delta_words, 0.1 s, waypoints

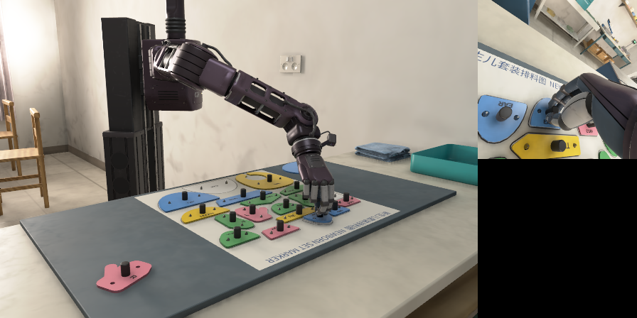R 173 295 797, 0 100 0, 24 0 -97, 8, tips 13 28 104, 20 49 105, 5 48 106, -8 34 52, -18 33 46. Base. Camera 333, 0 23 97, 100 0 0

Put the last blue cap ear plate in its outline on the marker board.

R down 4 cw 1 close 8t501506498i500497500m500497498r500500500l500500500 B500500500
